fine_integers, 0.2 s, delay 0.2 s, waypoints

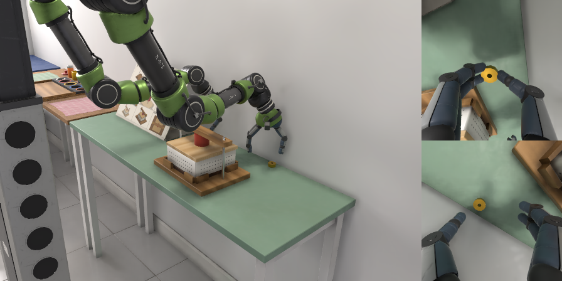R 657 -169 70, -2 3 -100, -68 73 4, 93, tips 0 -56 145, 12 54 146, -12 54 146. L 632 120 64, -3 1 -100, 92 -40 -3, 18, tips 0 16 144, 12 -18 146, -12 -19 146. Base. Camera -315 -993 631, 60 70 -39, 76 -65 1
65677,-16939,7045,11463,-29104,-514,9290,0,-5565,14522,1152,5442,14634,-1151,5429,14632,63203,12003,6399,-26026,-17129,292,1773,0,1639,14380,1151,-1799,14623,-1152,-1888,14625,0,0,0

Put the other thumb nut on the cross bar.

65933,-17410,2894,11463,-29104,-514,6965,0,-4514,14584,1152,4635,14692,-1151,4622,14689,63172,12077,6333,-26177,-16918,277,278,0,-1044,12995,1152,701,13424,-1152,810,13326,-2,7,1
